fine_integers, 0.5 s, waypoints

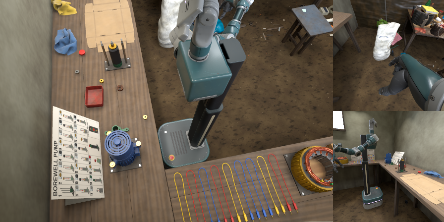R -339 -599 967, 46 -1 -89, -25 -96 -12, 53, tips 15 0 125, 15 93 126, 6 43 75, -10 40 66, -21 39 60. Base. Camera 309 526 2036, -12 -42 -90, -98 22 3
-33934,-59861,96697,-29680,4283,-7266,5296,1484,29,12476,1519,9311,12597,615,4339,7465,-962,4014,6587,-2102,3896,5978,0,0,0

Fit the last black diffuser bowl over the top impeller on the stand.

-33994,-59894,83914,-29679,4281,-7269,5295,1554,22,12474,1515,9315,12594,616,4341,7476,-966,4019,6524,-2079,3889,5984,1,-7,2
